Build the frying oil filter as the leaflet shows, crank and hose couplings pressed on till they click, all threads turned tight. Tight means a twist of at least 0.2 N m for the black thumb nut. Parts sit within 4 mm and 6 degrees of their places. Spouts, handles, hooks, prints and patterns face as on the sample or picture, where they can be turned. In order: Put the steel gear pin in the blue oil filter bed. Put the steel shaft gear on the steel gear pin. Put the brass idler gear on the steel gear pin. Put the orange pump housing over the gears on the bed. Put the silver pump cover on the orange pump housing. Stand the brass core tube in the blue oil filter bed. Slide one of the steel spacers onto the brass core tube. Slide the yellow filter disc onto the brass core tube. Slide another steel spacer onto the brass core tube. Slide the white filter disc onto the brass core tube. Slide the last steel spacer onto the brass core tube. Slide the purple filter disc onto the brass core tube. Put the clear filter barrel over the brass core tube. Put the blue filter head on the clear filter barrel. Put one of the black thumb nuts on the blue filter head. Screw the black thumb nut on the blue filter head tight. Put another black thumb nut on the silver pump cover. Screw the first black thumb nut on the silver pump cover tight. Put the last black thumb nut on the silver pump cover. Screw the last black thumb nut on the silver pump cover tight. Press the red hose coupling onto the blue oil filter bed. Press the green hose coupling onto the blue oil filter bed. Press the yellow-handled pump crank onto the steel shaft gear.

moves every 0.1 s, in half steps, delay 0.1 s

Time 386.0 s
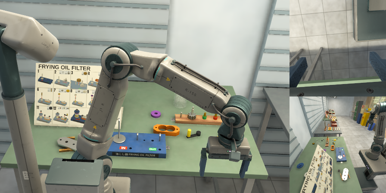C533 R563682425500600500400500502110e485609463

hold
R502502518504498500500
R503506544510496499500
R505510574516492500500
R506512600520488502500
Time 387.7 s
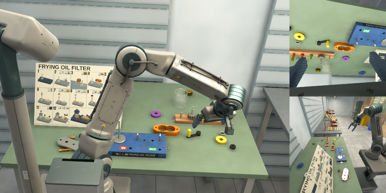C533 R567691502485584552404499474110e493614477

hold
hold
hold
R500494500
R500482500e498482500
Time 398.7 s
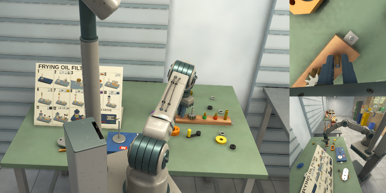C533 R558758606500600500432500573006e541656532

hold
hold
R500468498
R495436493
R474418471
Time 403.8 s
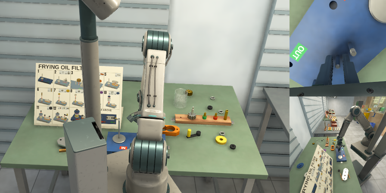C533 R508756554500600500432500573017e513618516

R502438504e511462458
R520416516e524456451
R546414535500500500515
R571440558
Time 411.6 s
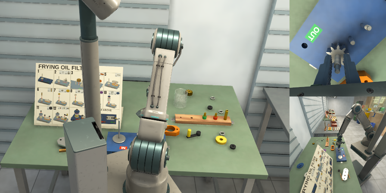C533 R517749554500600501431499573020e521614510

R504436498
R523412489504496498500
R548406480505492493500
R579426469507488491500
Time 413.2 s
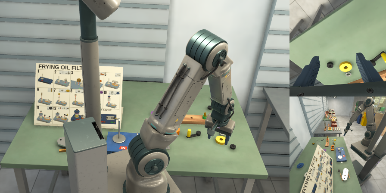C533 R591725514514595528412500547064e549599457

R588500405511486493500e542518409
R581500402511486493500e540524395
R579498400511486495500e535530387
R577500400513486494500e529536390
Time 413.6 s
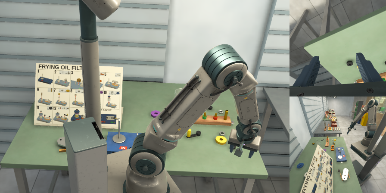C533 R608725496515592536408500539064e556602441

R574500407513486494500e524540398
R560500425510490497500e519536421
R542500445506492497500
R523500471
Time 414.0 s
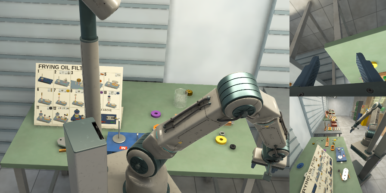C533 R624725474514588546404500529064e562611417

hold
hold
hold
B500500499
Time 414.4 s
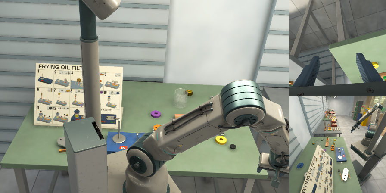C533 R626725472514588546404500528064e562612416

B505500490
B513500474
R504502498 B520499458
B521499455
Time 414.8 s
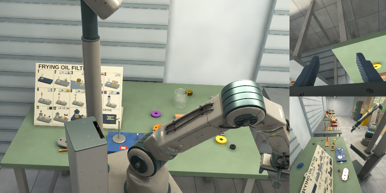C533 R630725467516588545405501533064e565612414

B517499466
B508500486
R496498504 B502500503
B501500513
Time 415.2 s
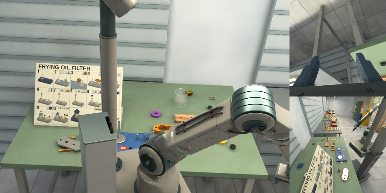C533 R638725457520588544409500541064e567612410

B504500519
B506500524
B508500530
R500500502 B510500536
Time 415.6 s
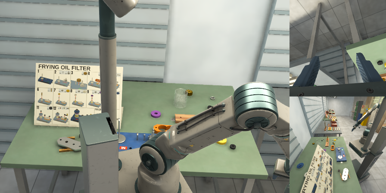C533 R639725466517588545406500535064e571612416

R500500502 B511500542
B513501548
B514501553
B515501558
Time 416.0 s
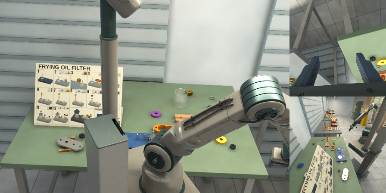C533 R639725486511588547403500522064e580612428

R500500502 B517501562
B518501567
B519501571
B520501575
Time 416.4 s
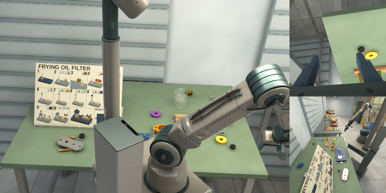C533 R636725510503588548400500506064e587612441

R498500500 B521502578
B521502581
B522502582
B523502583
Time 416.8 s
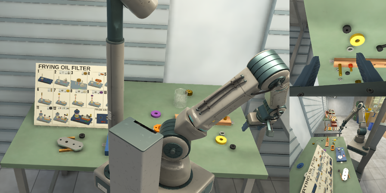C533 R624725547490588547402500479064e594612471

B523502584
B522502585
B522502584
B523502583
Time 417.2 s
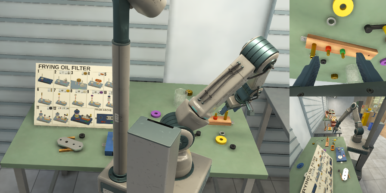C533 R602725579479588543411500455064e593612498

B523502581
B522502580
B521502578
B520502575
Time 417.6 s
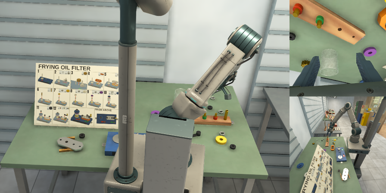C533 R575725603469588537425500434064e586612522

B519502571
B518502568
B517502564
B516502559
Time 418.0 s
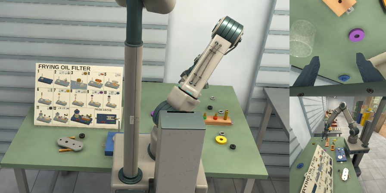C533 R546725618461588529441500419064e575612541

B515502554
R502500500 B514502549
B512501544
B510501537
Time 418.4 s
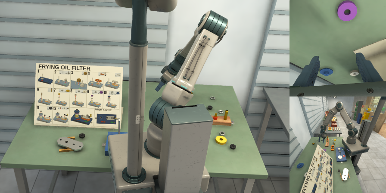C533 R523725625457588522455500411064e565612554

B508501532
B507501527
B505501521
R502500500 B503501514
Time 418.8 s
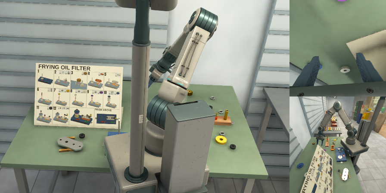C533 R510725628455588518463500407064e559612559

B501501508
R502498500
hold
hold
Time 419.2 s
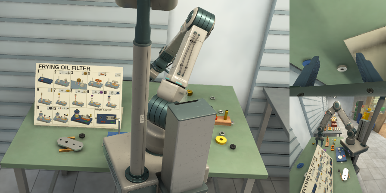C533 R508725628455588517465500406064e558612560

R504500504 B500500500
R524504517500504498500
R550510534497508494500
R575516552495512493500
